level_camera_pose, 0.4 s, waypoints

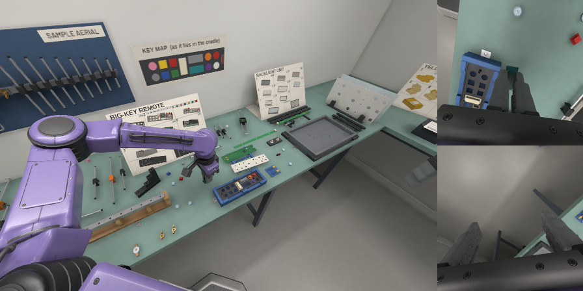R 537 351 206, 0 100 0, -97 0 24, 94. L -46 563 364, -1 100 0, -61 0 79, 11. Base. Head 14 46. Camera 1515, 0 72 70, 100 0 0
R634588302500600500403500524094 L489641341499600500439500579011 B500500500 E500500

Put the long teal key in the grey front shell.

L522646344500600500451500587008
